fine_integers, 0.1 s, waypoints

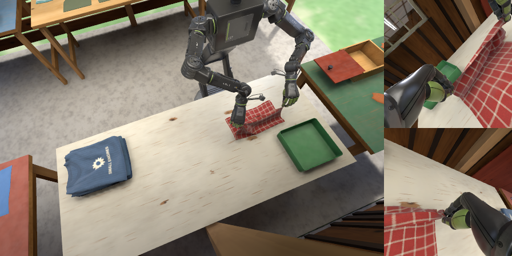R 567 -188 122, 0 1 -100, 85 -52 -1, 0, tips 15 39 125, 20 52 126, 4 48 126, -13 47 122, -28 49 109. L 548 133 117, 31 -13 -94, -87 36 -34, 0, tips 15 -42 124, 22 -48 125, 4 -49 126, -12 -47 122, -27 -49 110. Base. Camera 953 -585 1138, -42 12 -90, 36 93 -4
56744,-18842,12236,-27341,-15271,-114,0,1531,3887,12542,2004,5228,12609,390,4834,12581,-1252,4725,12177,-2783,4886,10924,54794,13276,11709,-16163,24304,-4165,0,1487,-4161,12407,2224,-4815,12489,421,-4920,12638,-1226,-4672,12185,-2711,-4943,10950,0,0,0

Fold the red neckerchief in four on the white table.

52978,-19153,10044,-27346,-15258,-57,0,1681,5798,11835,1954,3953,12103,452,4262,12278,-1250,4773,12172,-2781,4937,10919,51236,13041,9520,-15972,24178,-4434,0,1694,-5632,11840,2021,-3920,12098,435,-4378,12376,-1226,-4667,12185,-2702,-4940,10950,-1,-25,2
